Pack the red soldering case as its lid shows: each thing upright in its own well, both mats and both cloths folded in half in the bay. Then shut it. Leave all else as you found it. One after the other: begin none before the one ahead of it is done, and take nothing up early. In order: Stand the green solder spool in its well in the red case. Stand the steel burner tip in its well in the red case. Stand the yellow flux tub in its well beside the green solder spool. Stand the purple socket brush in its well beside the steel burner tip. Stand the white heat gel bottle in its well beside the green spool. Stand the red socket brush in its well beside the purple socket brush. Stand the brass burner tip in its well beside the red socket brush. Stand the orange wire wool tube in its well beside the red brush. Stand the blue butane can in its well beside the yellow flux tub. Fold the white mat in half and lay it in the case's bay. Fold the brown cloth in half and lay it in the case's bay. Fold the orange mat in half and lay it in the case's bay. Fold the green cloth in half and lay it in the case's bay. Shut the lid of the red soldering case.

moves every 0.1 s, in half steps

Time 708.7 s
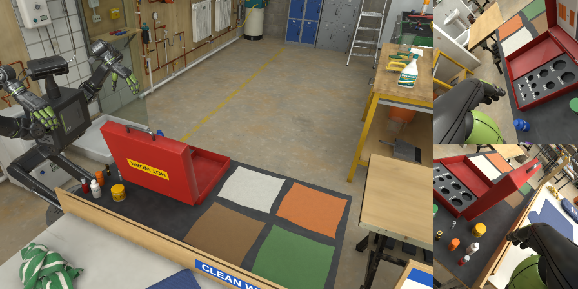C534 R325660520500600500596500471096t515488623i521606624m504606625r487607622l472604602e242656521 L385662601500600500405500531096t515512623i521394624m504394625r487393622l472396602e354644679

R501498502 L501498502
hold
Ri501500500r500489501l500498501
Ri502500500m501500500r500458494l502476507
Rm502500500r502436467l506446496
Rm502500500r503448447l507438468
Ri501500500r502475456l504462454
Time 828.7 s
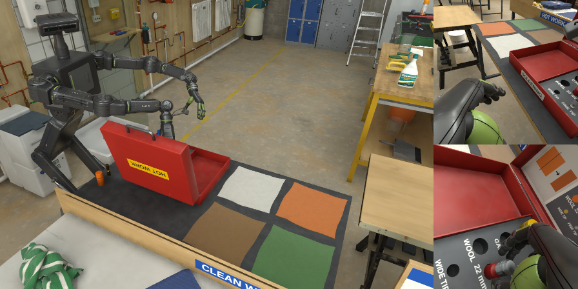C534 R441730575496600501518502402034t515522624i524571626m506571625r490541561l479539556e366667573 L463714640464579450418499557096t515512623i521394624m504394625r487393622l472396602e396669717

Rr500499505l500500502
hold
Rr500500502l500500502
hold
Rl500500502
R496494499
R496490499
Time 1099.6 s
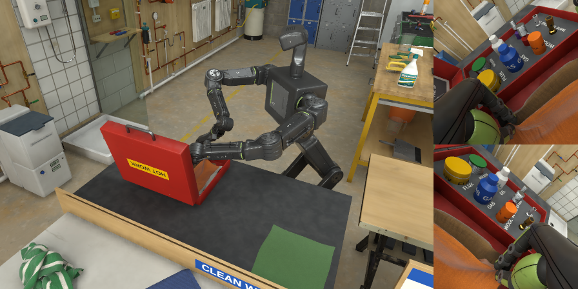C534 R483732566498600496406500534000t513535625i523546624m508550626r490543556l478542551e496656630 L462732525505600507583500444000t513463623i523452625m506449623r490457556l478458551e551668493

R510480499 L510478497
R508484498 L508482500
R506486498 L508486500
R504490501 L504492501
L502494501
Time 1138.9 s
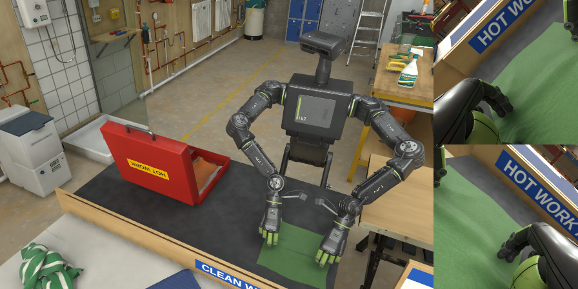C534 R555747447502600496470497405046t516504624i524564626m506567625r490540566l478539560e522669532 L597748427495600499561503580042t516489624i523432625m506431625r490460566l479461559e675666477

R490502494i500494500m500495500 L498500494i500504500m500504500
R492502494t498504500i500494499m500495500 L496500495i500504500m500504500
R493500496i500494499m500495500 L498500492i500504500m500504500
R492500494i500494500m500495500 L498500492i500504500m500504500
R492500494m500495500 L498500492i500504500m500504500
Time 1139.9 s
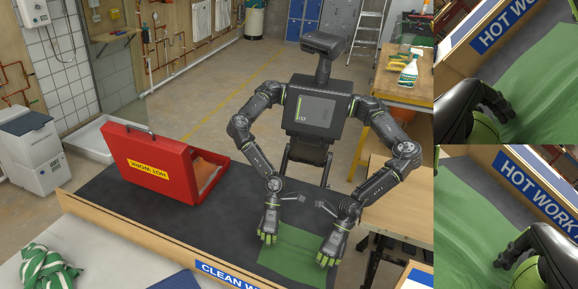C534 R553747444502600495470496405029t515507624i524548625m506554626r490540566l478539560e523669532 L596748424495600499560503580032t516491624i523444625m506444625r490460566l479461559e673666477

Rm500493499 Li500504500m500505500
Rt500512500i499497499m500497498r500500499l501500499 Li500505500m500505500
Rt500519499i498494498m499495497r500500497l501500497 Li500505500m500505500
Rt501527497i497492497m499492496 Li500505500m500505500
R496502501t501525496m499491496r500500497l501500497 Lt499493500m501500500
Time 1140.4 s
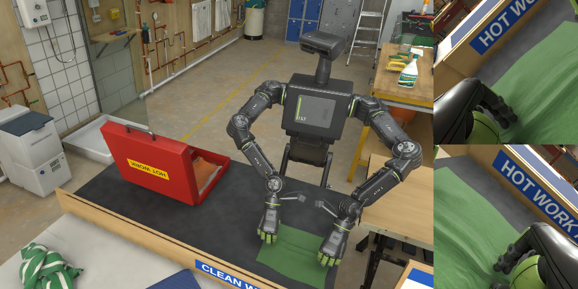C534 R553747445502600495470496405007t515522624i522542623m506546623r490540564l479539558e523669532 L596748425495600499561503580024t516490624i524450626m506451625r490460566l479461559e673666477

Rt501517496m499492497r500500497l501500497 Lt499485499i499504498m500503498r500500499l500500499
Rt501516497r500500497 Lt500477497i498506497m499506496r500500497l501500498
Rt501516496r500500497l500500498 Lt501473495i498507497m499510495l501500497
Rt501516496r500500497l500500498 Lt501480496i499504498m499508497r500500497
Rt500517496l500500498 Lr500500497l501499497
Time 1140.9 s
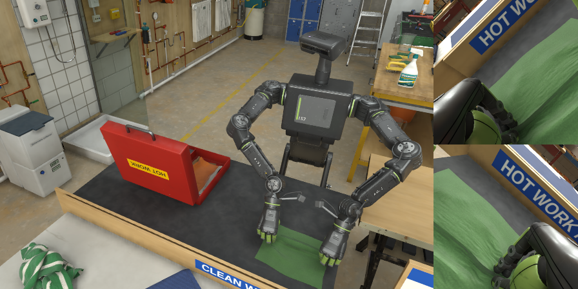C534 R553747445502600495470496405001t516525624i522541622m506542622r490540560l479539554e523669532 L596748424495600499561504580000t516473623i521459622m506458622r490460563l479461557e673667477

Rr500501497l500501498 Lt501484496
Lt501483496r500500497l500499498
Rl500501499 Lr500499497l500500498
R498500501502500499500r499501499l500501499 L499498502502500499500l500500498
L499496502504500499500r500499498l500499498
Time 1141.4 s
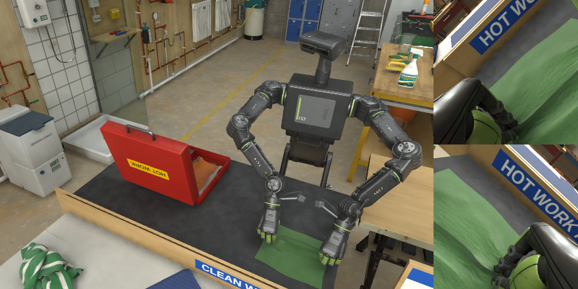C534 R553747445502600496470497405000t516526624i522541622m506542622r490541557l479541552e523669532 L596748424495600500560503580000t516472624i522458623m506457623r490459559l479460553e673666477

R500500500502500499500r499501499l500501499 Lt500483495r500499498
Rr500502499 Ll500499499
Lr500499499l500499499
Lr500499499
L501498502
Lr499499499
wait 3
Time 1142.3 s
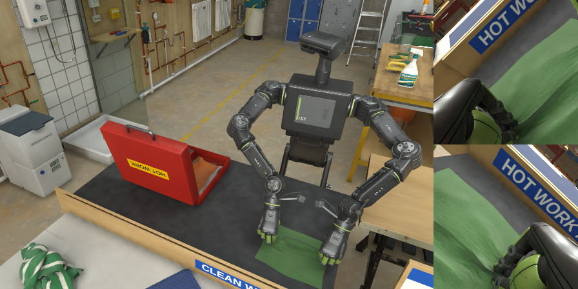C534 R553747444502600497470498405000t516526624i522541622m506542622r490543556l478542551e523669531 L596748424496600501561502580000t516472624i522458623m506457623r489457556l478458551e673666477

hold
L501500502
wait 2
R499496502 L501496502
R499494502 L501492502
R501490502t500516496 L501488502
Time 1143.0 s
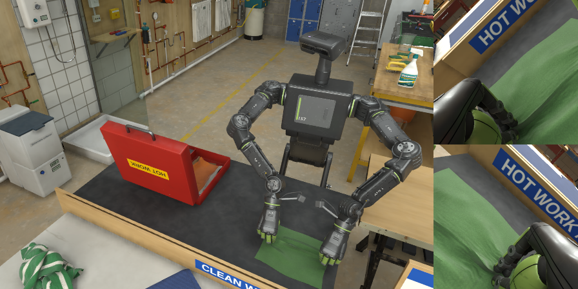C534 R553747445502600497470498405000t516526624i522541622m506542623r490543556l478542551e523669531 L596748424496600501561502580000t516472624i522458623m506457623r489457556l478458551e673666477

R501486502 L501484502e498490499
R499482502e499488498 L501482504e494484500
R499482504 L499480504e496486499
R501480502 L499478502e500492500
R501482504 L501480502
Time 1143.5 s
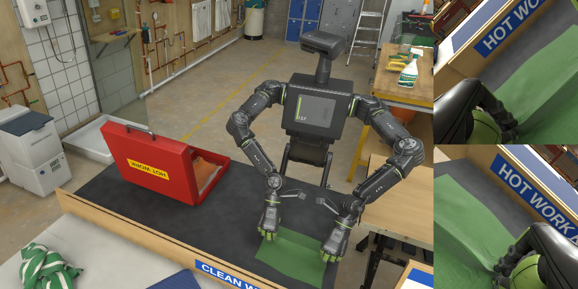C534 R553743444502600497470498405000t516527624i522541622m506542623r490543556l478542551e523666531 L596743424496600501561502580000t516472624i522458623m506458623r489457556l478458551e673662477

R501480504 L501480504
R501476502 L501476504
R499480502 L501478504
R499482502 L499480502
R499486502 L499484502
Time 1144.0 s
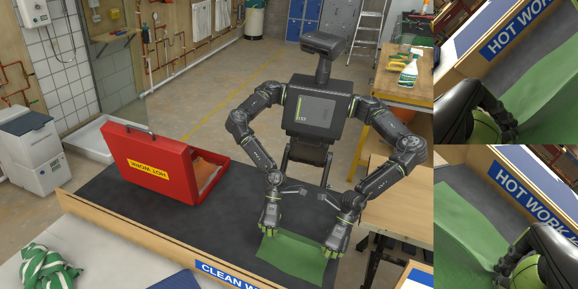C534 R553739445502600497470498405000t516527624i522541622m506542623r490543556l478542551e521664532 L596739424496600501561502580000t516472624i522458623m506457623r489457556l478458551e675660477

R499488502 L499488502
L501492502
R501496502
L501496504
hold
hold
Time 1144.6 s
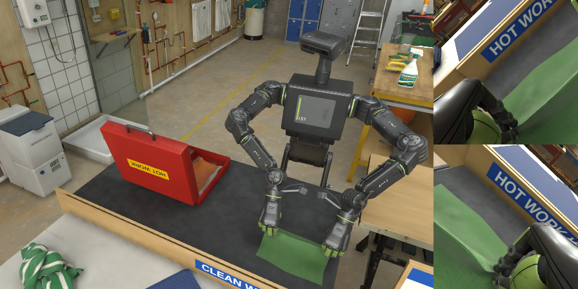C534 R553737444502600497470498405000t516527624i522541622m506542623r490543556l478542551e521663532 L596737424496600501561502580000t516472624i522458623m506457623r489457556l478458551e675659477

hold
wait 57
R501488504 L501488504
R502476506 L502476506
R502466506499502498500 L502468506
R502462508 L502462506502500499500
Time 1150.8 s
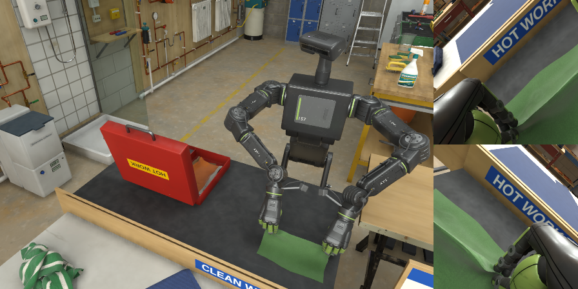C534 R553734445503600497470498405000t516527624i522541622m506542623r490543556l478542551e520661533 L596734424496600501561502580000t516471623i522457623m506457623r489457556l478458551e677657477

R502458508 L502456508
R503452510502502499500e499468502 L503450510e509472504
R506446513e497464505 L505444511501500502500e511470503
R507442519500502500500e494466508 L507442517502500501500e516470506
R510446528500504500500e491468511 L509444526
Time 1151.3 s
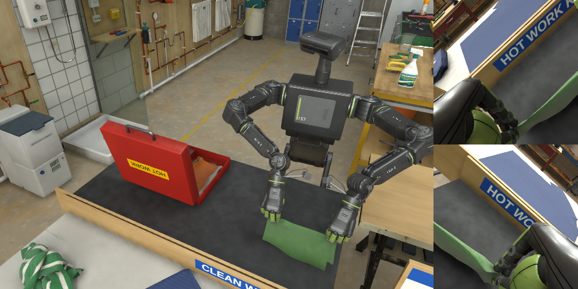C534 R555720448503600497468498405000t516527624i522541622m506542623r490543556l478542551e518652535 L597720427495600502561501580000t516471623i522457623m506457623r489457556l478458551e681650479

R514450536 L511448534
R516454543499504498500 L515454539500502500500
R519462549 L516462543500504500500
R520466551502502499500 L515466548500504500500
R521468554502502499500e492472515 L516468550502504499500
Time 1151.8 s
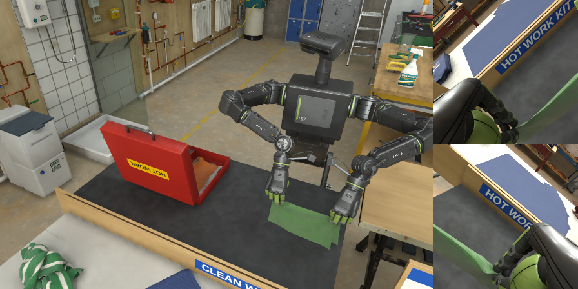C534 R560709459504600497465499406000t516527624i522541622m506542623r490543556l478542551e514645539 L602708437495600502562502578000t516471623i522457623m506457623r489457556l478458551e690643482

R521470554500504500500 L517470549502504499500
R520470552 L517470549
R519472549502502499500 L516472545500502500500
R516476545502504499500 L513474540500504500500
R515478539 L512478536e518486512
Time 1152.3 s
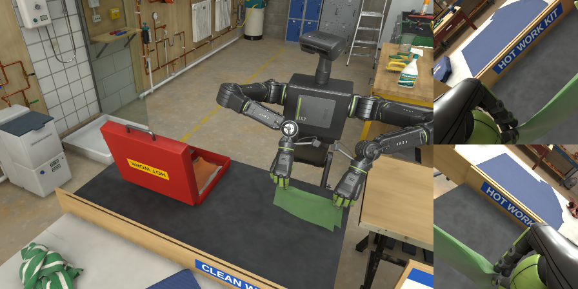C534 R565701473504600497462499408000t516527624i522541622m506542623r490543556l478542551e512639544 L606701449495600502564501576000t516471623i522457623m506457623r489457556l478458551e698640486

R513480534 L508480531
R510484528 L507484527502502499500
R506488523500502500500 L506488523
R504492514 L504492514
hold
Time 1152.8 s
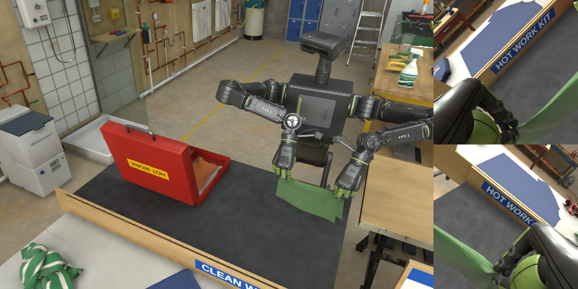C534 R567698479504600497461498408000t516527624i522541622m506542623r490543556l478542551e511636545 L608697455495600503565501576000t516471623i522457623m506457623r489457556l478458551e702638488

hold
hold
hold
L499496502
hold
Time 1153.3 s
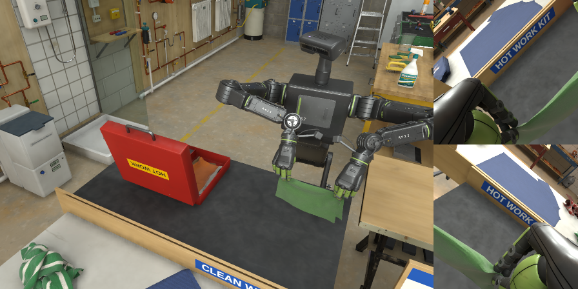C534 R567698479504600497461499408000t516527624i522541622m506542623r490543556l478542551e511636545 L608697455495600503566501576000t516471623i522457623m506457623r489457556l478458551e701638488

L499496502
hold
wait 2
B500499498
B500498490
B501496480
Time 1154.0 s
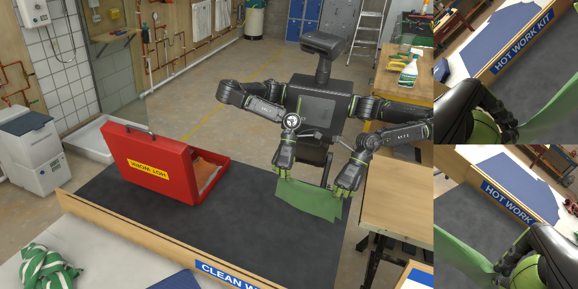C534 R566698480504600497460499408000t516527624i522541622m506542623r490543556l478542551e510636547 L607697456495600503566501575000t516471623i522457623m506457623r489457556l478458551e700638487

B501493469
R497498503 B501490459
L495498504498500499500 B501488450
B502486442
R499496504500500500500 B502485436
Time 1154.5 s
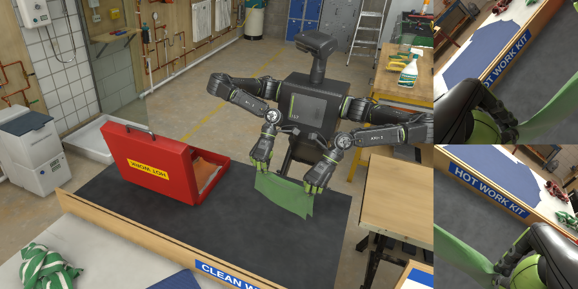C534 R547698490503600496447499415000t516527624i522541622m506542623r490543556l478542551e500636567 L583697460496600503576501564000t516471623i522457623m506457623r489457556l478458551e676638477

B501484430
B501483425
L502496506 B502483423
B502482422
B501482423
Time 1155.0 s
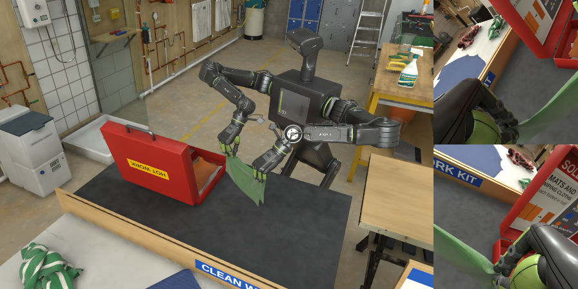C534 R511698521502600496424499435000t516527624i522541622m506542623r490543556l478542551e491636605 L537697481497600504592501538000t516471623i522457623m506458623r489457556l478458551e635638469

B501482423
B502483427
B502484432
B501486438
B501488445
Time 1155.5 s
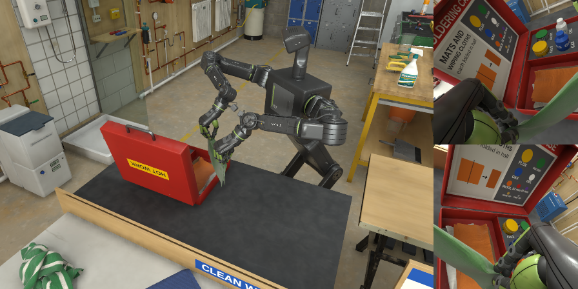C534 R489698556501600495409499458000t516527624i522541622m506543623r490543556l478542551e492636642 L504697511499600505599501512000t516471623i522457623m506458623r489457556l478458551e595638472

B501489453
B501491464
B501494473
B501497484
hold
